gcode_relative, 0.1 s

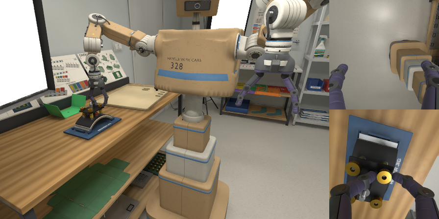R 260 -453 128, 0 1 -100, -20 98 0, 26, tips 0 -22 146, 0 21 146. L 389 332 284, 0 0 -100, 0 -100 0, 126, tips 0 75 146, 0 -74 147. Base. Camera 976 291 485, -83 -41 -38, -43 90 -2

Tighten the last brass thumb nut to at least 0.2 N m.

T1 G91 G1 X0.0 Y0.0 Z0.0 A-0.1 B-0.2 C-11.0 S18.9
T1 M100 (thumb) 0.0 1.7 1.0
T1 M100 (index) 0.0 0.5 1.0
